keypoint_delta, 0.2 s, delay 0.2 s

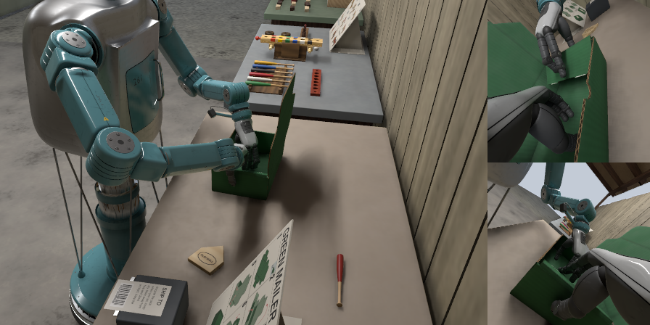R 1 714 1083, 10 95 29, 30 -31 90, 59, tips 15 12 124, 21 98 127, 4 75 125. L 27 760 1214, 0 100 2, -48 -2 88, 35, tips 15 -20 124, 20 -69 124, 4 -71 124. Base. Camera 777, 1 53 85, 100 -3 0

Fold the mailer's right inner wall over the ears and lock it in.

R508509507492497481489516472t499505500i499501499m500498499 L498518501493498510496502502t500500500i501496502m500498501
